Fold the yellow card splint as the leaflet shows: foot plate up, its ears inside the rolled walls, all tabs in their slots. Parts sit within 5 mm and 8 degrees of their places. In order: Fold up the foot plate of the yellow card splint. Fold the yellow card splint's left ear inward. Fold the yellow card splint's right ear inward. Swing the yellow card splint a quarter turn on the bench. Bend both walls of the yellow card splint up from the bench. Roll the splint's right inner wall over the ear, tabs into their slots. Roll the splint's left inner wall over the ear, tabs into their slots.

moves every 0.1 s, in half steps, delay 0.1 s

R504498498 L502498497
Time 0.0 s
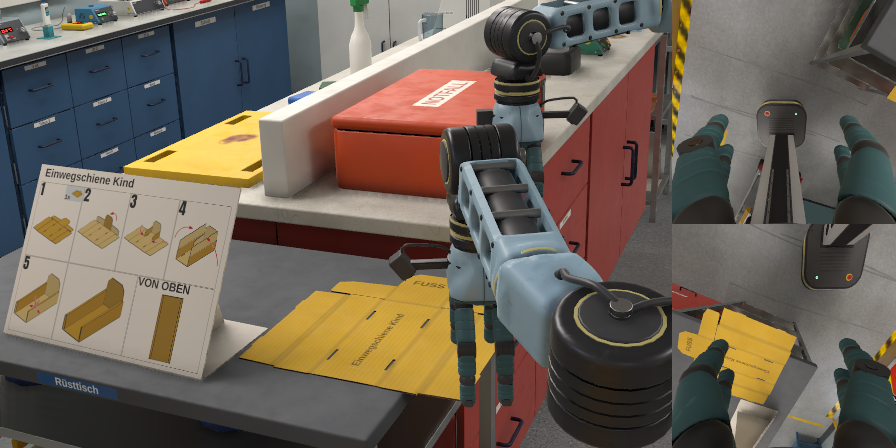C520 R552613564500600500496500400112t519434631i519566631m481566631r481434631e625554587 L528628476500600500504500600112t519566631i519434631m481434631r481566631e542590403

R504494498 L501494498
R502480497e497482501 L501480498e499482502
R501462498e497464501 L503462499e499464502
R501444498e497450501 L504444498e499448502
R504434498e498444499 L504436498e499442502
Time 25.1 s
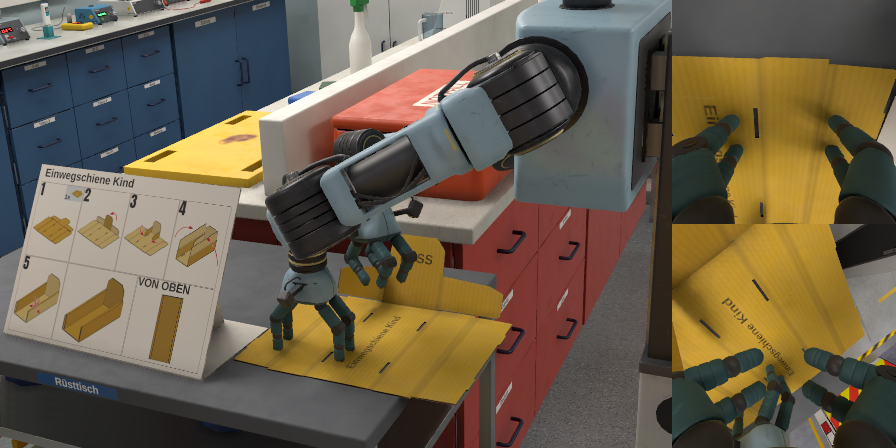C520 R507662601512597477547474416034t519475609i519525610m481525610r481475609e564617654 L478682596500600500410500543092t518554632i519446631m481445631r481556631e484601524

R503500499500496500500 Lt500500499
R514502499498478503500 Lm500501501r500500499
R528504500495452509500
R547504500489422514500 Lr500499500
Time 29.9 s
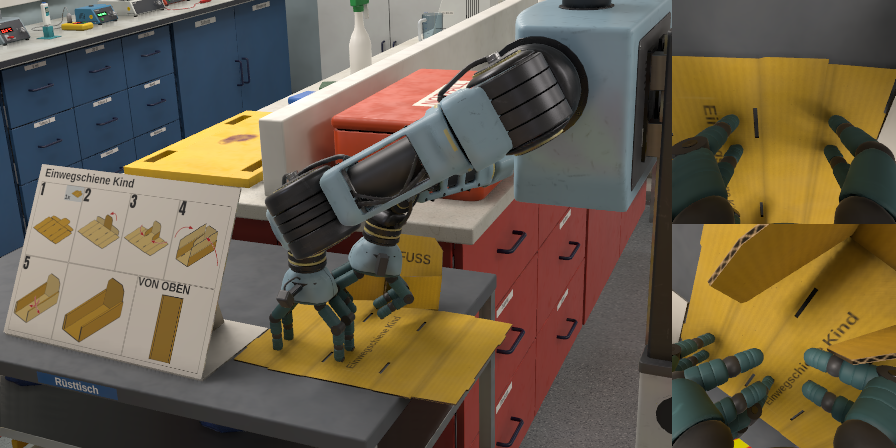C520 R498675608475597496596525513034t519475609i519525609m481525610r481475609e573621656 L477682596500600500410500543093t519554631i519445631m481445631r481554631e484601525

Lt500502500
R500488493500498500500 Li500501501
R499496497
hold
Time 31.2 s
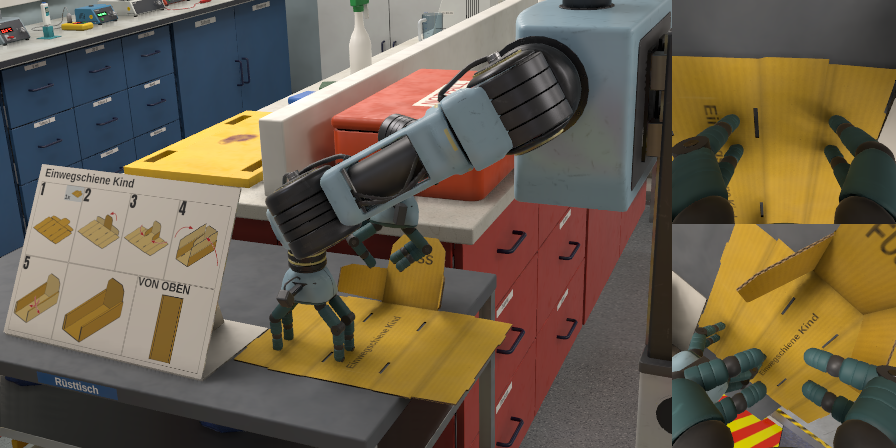C520 R508658615479597490596522515034t519475609i519525609m481525610r481475609e579615666 L478682596500600500410500543093t519555631i519446631m481446631r481555631e484601525

R529486554464624474500
R528490551463630471500
R526490550464632470500
R525490552466632466500
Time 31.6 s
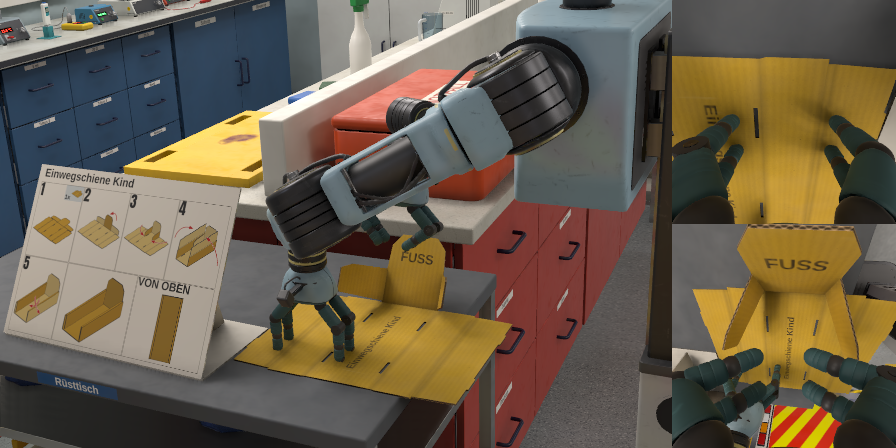C520 R513655624483597482587507451034t519475609i519525609m481525610r481475609e589615668 L478682596500600500410500543093t519555631i519446631m481446631r481555631e484601525

R525490552468632465500e546510492
R526492557466630464500e549508492
R531496565462628462500e556504491
R539506579456620465500e575494495 Lt500501500r500498501
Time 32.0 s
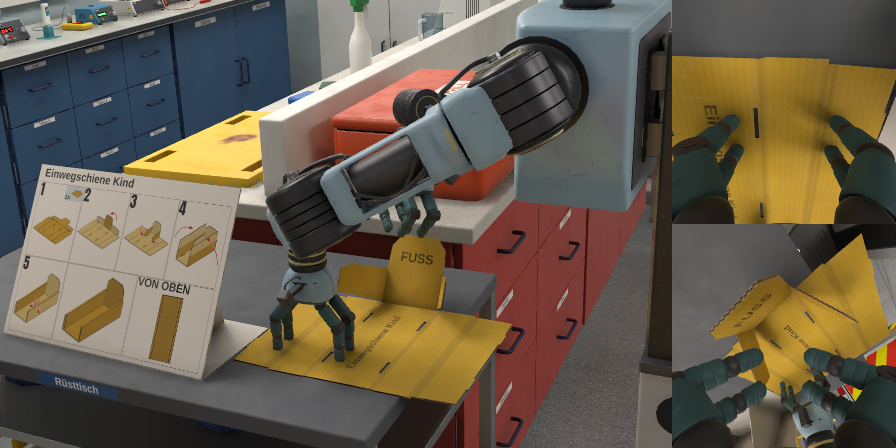C520 R517653633485596475530480407034t519475609i519525609m481525610r481475609e597616667 L478682596500600500410500543093t519555631i519446631m481446631r481555631e484601525

R543514588452606472500e585488494
R534524569462574482500 Li500499500
R517528538477542491500 Li500499500
R505524512491518495500 Li500499500
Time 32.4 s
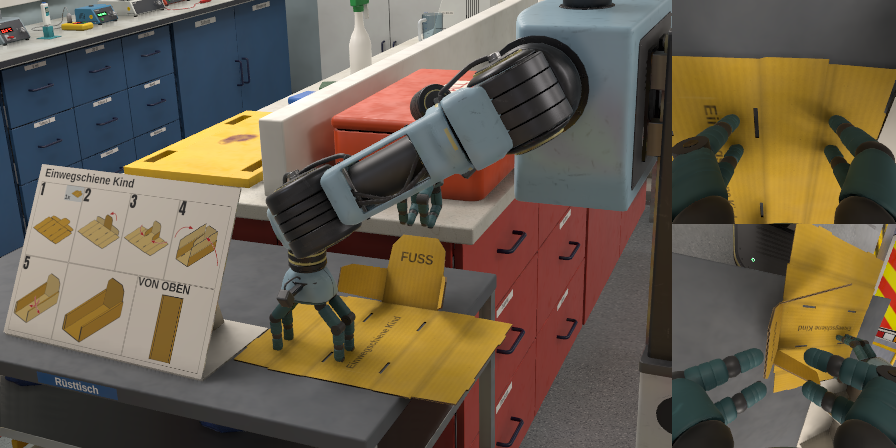C520 R524654645482590461468457415034t519475609i519525609m481525610r481475609e609615666 L478682596500600500410500543093t519555631i519446631m481446631r481555631e484601525

Li500499500m500501501
Li500500501
Li500500501
hold
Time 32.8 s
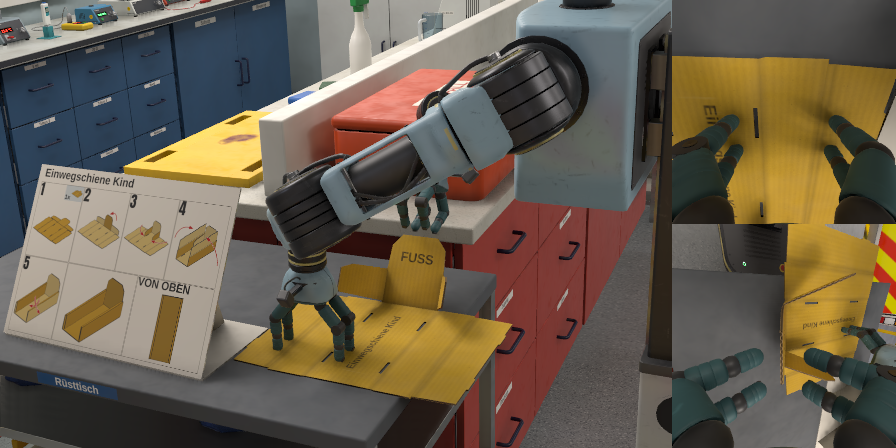C520 R524657647480589459461454420034t519475609i519525609m481525610r481475609e611615665 L477682596500600500410500543093t519554631i519445631m481445631r481554631e484601525

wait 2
Li500500499
R498498499 Li500500499
Lm500502500
Li500500501
hold
